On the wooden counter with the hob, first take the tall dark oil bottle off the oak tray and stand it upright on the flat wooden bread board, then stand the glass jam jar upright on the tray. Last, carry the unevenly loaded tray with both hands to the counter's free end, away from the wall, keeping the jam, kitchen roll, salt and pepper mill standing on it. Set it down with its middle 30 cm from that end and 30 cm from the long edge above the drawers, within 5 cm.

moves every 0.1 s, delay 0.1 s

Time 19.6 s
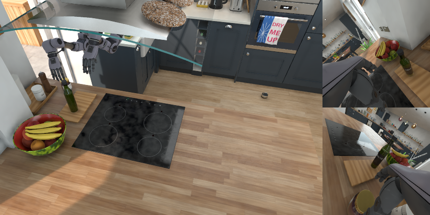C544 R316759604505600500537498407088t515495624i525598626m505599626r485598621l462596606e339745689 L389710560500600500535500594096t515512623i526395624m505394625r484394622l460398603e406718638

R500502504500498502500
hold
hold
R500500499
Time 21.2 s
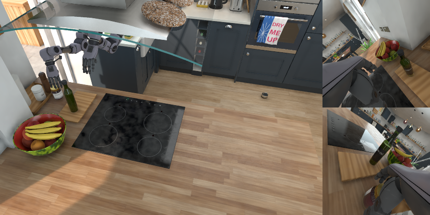C544 R311769592501600497542497409077t515501625i525594626m505592623r485595621l462593607e336741683 L389710560500600500535500594096t515512623i526395624m505394625r484394622l460398603e406718638

R499519506t501524497i499487500m500495503r501493500l501495502
R499518507t502526495i499484499m500491503r501491500l502492502
Rt501523494i499484497m500487503r501491500l502491501
Rt501519494i499484497m500482503r501490500l502491500
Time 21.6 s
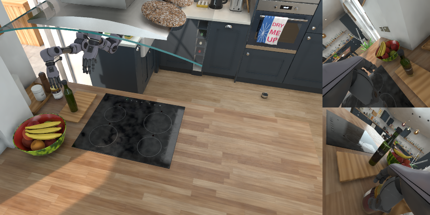C544 R311770592501600494542494409048t516523624i524583627m505589621r485589621l463589609e336742684 L389710560500600500535500594096t515512623i526395624m505394625r484394622l460398603e406718638

R499518509t500508498i499490498m500482503r501490500l502492500
Rt498477505i501506501m500492504
Ri501510502m500492505
Rm500491505
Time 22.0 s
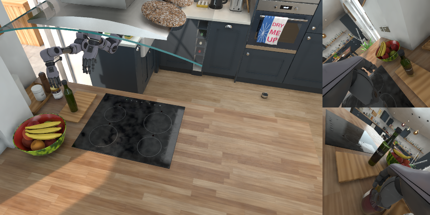C544 R311770591501600494542494409021t516539620i522567624m505581622r487577621l466577610e336742683 L389710559500600500535500594096t515512623i526395624m505394625r484394622l460398603e406718638

Rm500490506
Rm500488504
R500520511m500489504
R500517510m500489504
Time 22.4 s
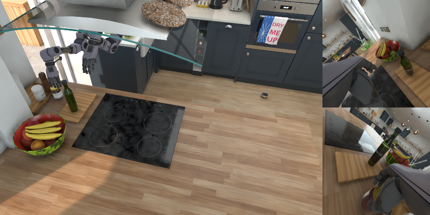C544 R311769591501600494542494409044t515518624i523575625m505579624r487576621l466576610e336742683 L389710559500600500535500594096t515512623i526395624m505394625r484394622l460398603e406718638

R500513508m500489504
R499506504
R499498500t500498500i500502500m500493502r500502500l500502500
R496491495t500495500i501505500m500499501r500505500l499505500
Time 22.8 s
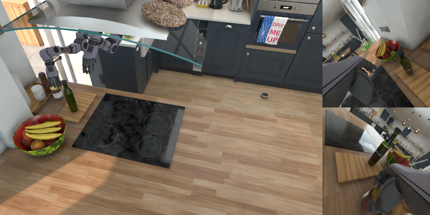C544 R311768590501600496542496409042t515518624i523575625m505573627r487576621l466576610e336740681 L389710560500600500535500594096t515512623i526395624m505394625r484394622l460398603e406718638

R494486489t500492500i501508500m500507501r499508500l498508500
R490486485t500490500i501510500m500517498r499510500l498510500
R489491485t500489500i501511500m500515498r499511500
R492495489t500488500i501511500m500513498r499511500l499506499
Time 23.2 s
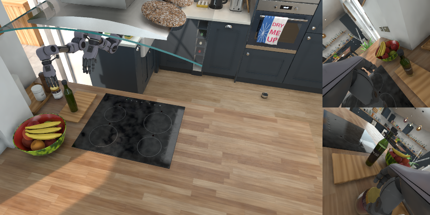C544 R308764586500600500541500409055t515510624i524584626m505578628r486584621l464585610e333735675 L389710560500600500535500594096t515512623i526395624m505394625r484394622l460398603e406718638

R495497493i501508500m500511499l499506498
R498499496m500508499l499505498
R499500499
Rr500501500
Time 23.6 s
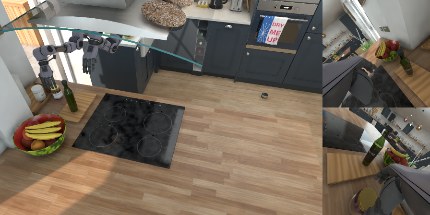C544 R305762583500600500541500409079t515499624i525595626m505592626r485594622l462592608e331732672 L389710560500600500535500594096t515512623i526395624m505394625r484394622l460398603e406718638

hold
Rt501501500i500499500m500499500r500499500l500501499
R500504500r500499500
R500508501
R500514502
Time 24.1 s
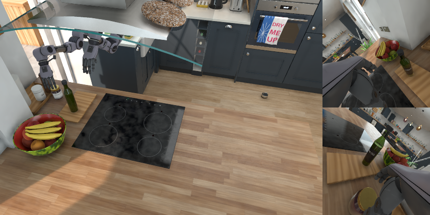C544 R305763583500600500541500409080t515499624i525594626m505594625r485595621l463590609e331732672 L389710560500600500535500594096t515512623i526395624m505394625r484394622l460398603e406718638

R500519502
R500521502
R500519501500500501500
R500515500
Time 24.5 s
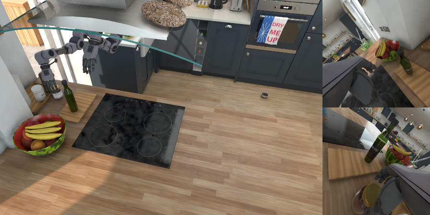C544 R305771584500600500541500409080t515499624i525594626m505594625r485594621l463590609e331733674 L389710560500600500535500594096t515512623i526395624m505394625r484394622l460398603e406718638

R500510500
hold
hold
Rt500502500i500499500m500499500r500498500l500499500
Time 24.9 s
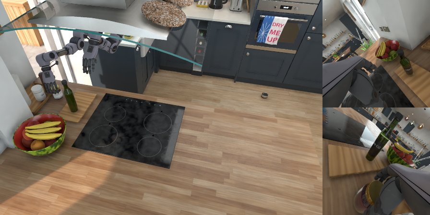C544 R305775584500600500541501409080t515499624i525594626m505594625r485594621l463590609e332734674 L389710560500600500535500594096t515512623i526395624m505394625r484394622l460398603e406718638

Rt500506500i500495500m500495500r501494500l501496501
Rt500509500i499492500m500492500r501491500l501493500
Rt500511500i499490500m500490500r501490500l501493499
Rt500511500i499490500m500489500r501490500l501493499
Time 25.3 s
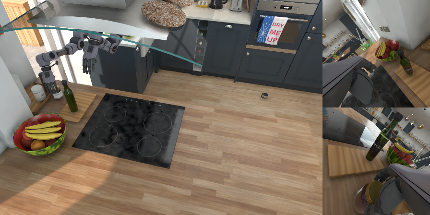C544 R305775584499600500541500409070t515504624i524589626m505590625r485589621l464583611e332734674 L389710560500600500535500594096t515512623i526395624m505394625r484394622l460398603e406718638

Rt500499500i499490500m500500499r500495500l500499499
Rt500511500i500497500m500498499l499503500
Rt501524498i499492499m500495499
Rt502535495i499488499m500492499
Rt502532495i499486499m500491499
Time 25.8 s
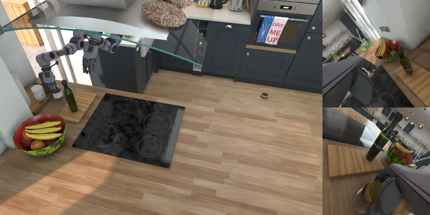C544 R305775584499600500541501409063t515507624i524584626m505586625r486580622l465581609e332734674 L389710560500600500535500594096t515512623i526395624m505394625r484394622l460398603e406718638

Rt502532494i499483498m500489498r500498500l500498500
Rm500488498r500496500
hold
Rr500496500
R500497499
R501492499
